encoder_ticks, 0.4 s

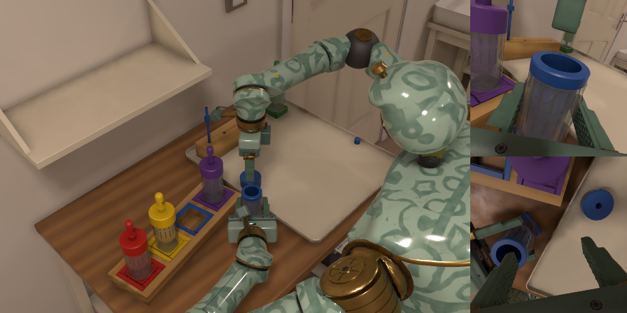R joints 116 17 -101 90 -106 99 8, 507 -41 166, 1 1 -100, 53 -85 -1, 76. L joints 68 43 -96 120 -33 -33 -71, 477 -3 82, 59 -79 -14, -80 -60 1, 54. Torso joints 265. Base. Camera -66 707 1017, 48 -58 -66, -79 -61 -4
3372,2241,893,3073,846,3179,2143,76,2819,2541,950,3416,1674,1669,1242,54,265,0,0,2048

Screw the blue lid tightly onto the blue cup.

3362,2289,827,3011,871,3126,1570,76,2819,2541,950,3416,1674,1669,1241,44,265,0,0,2048
